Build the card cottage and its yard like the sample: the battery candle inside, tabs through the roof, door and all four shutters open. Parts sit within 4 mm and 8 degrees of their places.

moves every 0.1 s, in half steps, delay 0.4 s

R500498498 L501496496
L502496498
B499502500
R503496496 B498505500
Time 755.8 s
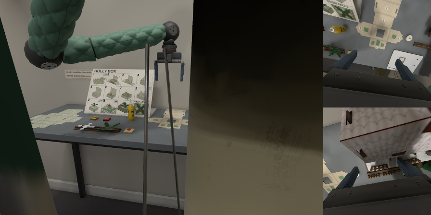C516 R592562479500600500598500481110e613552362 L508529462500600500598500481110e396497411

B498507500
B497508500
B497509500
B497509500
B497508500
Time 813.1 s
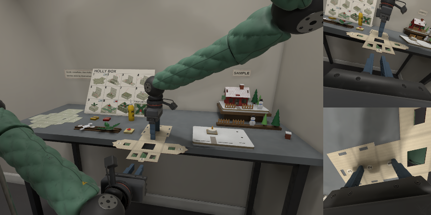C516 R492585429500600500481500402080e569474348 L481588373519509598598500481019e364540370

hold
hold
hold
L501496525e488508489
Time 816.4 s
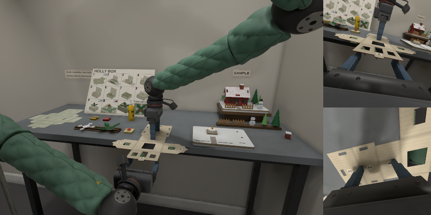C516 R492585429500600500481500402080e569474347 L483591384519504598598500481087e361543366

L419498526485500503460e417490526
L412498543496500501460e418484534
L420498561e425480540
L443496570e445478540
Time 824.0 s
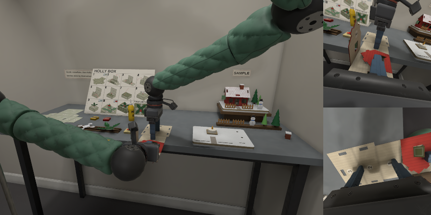C516 R492585429500600500481500402080e569474347 L488581402519525595598500481000e359536380

L491508462
L491506455e503510484
L492498458e504508489
L504484468e514502493
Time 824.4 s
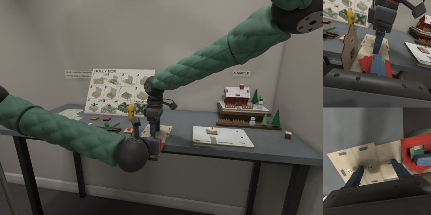C516 R492585429500600500481500402080e569474347 L489580407519526595598500481000e360534383

L517470479e521498496
L523462476e527498495
L522464464e529502489
L513472456e523504486
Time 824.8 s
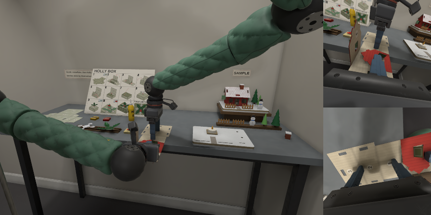C516 R492585429500600500481500402080e569474347 L488581399519526595598500481000e360536379

L504482462e515504487
L499492475e510502492
hold
hold
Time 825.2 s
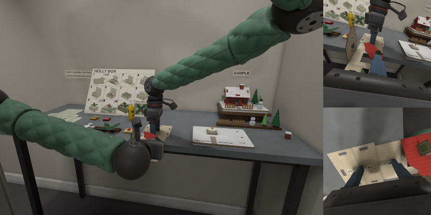C516 R492585429500600500481500402080e569474347 L493574392519526595598500481000e364536377

hold
hold
hold
hold
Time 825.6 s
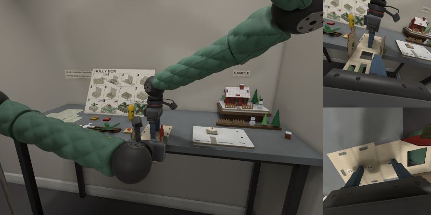C516 R492585429500600500481500402080e569474348 L493573388519526595598500481000e365537376

L482500490492500500523
L459506480485500503500
L437512469476500505500
L426518463474500505500e436514491
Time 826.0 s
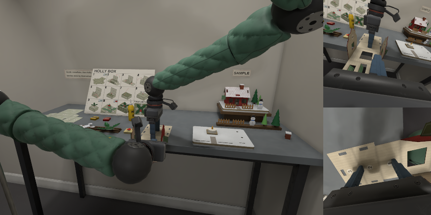C516 R492585429500600500481500402080e569474347 L493573388519526595598500481000e365537376

L437526457e452512486
L460534453504500499500e482514478
L488538459521500496500e511512474
L507536467530500494500e533510476
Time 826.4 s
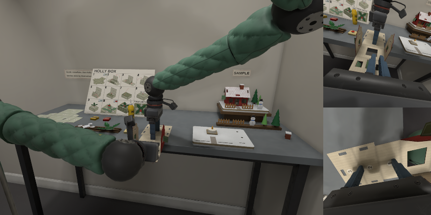C516 R492585429500600500481500402080e569474348 L486574385518536592598500481021e357539375

L515530477532500494500e542508476
L515530487532500494500e534514464
L513524505528500493500e520516461
L508518522521500496500e517508479
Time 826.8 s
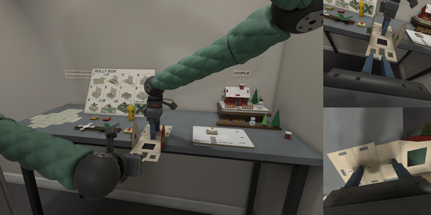C516 R492585429500600500481500402080e569474347 L477582375519533593598500480023e353542370

L509510538511500498500e514496503
L510502553e512488521
L510500559e509488526
L509500555e509488524
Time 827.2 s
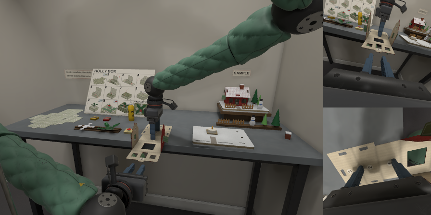C516 R492585429500600500481500402080e569474348 L481588374519511598598500481023e358545363

L505502534
L504502511500500500540
L500502498500500500540
L498498498500500500540
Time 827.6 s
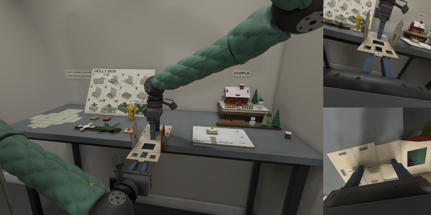C516 R492585429500600500481500402080e569474348 L483590384519508598598500481023e359543366

L496498499500500500540
L498498500500500500524
hold
hold
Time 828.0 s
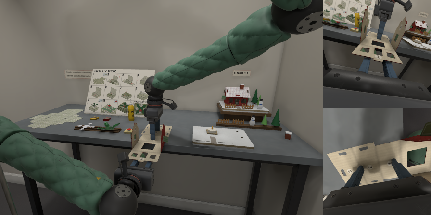C516 R492585429500600500481500402080e569474348 L484590388519508598598500481055e360542368

hold
hold
hold
L497496493
